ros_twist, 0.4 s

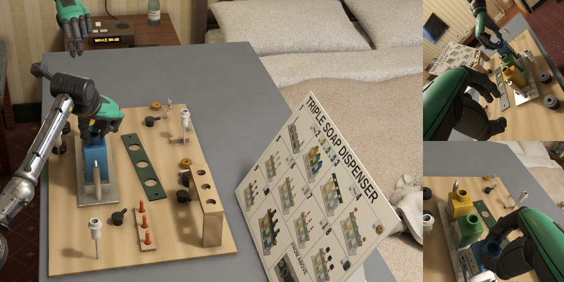R 500 -55 156, -16 17 -97, 70 71 1, 19, tips 14 29 124, 23 62 125, 6 65 125, -10 43 56, -22 42 51. L 476 277 202, 13 -27 -96, -16 94 -28, 31, tips 15 -23 124, 24 -70 125, 6 -70 125, -10 -40 66, -22 -39 59. Base. Camera 483 -1174 902, 20 80 -56, 98 -22 4

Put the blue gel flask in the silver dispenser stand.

right_twist: {linear: {x: 0.001, y: -0.001, z: -0.018}, angular: {x: -0.04, y: 0.03, z: -0.03}}
right_gripper: {position: 0.004}
right_thumb: {thumb_x: 0.000, thumb_y: 0.000, thumb_z: 0.000}
right_index: {index_x: 0.000, index_y: 0.000, index_z: 0.000}
right_middle: {middle_x: 0.000, middle_y: 0.000, middle_z: 0.000}
right_ring: {ring_x: 0.000, ring_y: 0.000, ring_z: 0.000}
right_little: {little_x: 0.000, little_y: 0.000, little_z: 0.000}
left_twist: {linear: {x: 0.000, y: 0.000, z: 0.000}, angular: {x: 0.00, y: 0.00, z: 0.00}}
left_gripper: {position: 0.032}
left_thumb: {thumb_x: 0.000, thumb_y: 0.000, thumb_z: 0.000}
left_index: {index_x: 0.000, index_y: 0.000, index_z: 0.000}
left_middle: {middle_x: 0.000, middle_y: 0.000, middle_z: 0.000}
left_ring: {ring_x: 0.000, ring_y: 0.000, ring_z: 0.000}
left_little: {little_x: 0.000, little_y: 0.000, little_z: 0.000}
cmd_vel: {linear: {x: 0.000, y: 0.000}, angular: {z: 0.000}}
